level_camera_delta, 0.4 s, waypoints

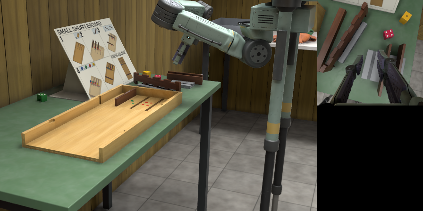R 91 418 2041, -42 90 7, 18 1 98, 32. Base. Camera 543, 0 30 95, 100 -1 0

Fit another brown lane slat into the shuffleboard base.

R535513544500525499500
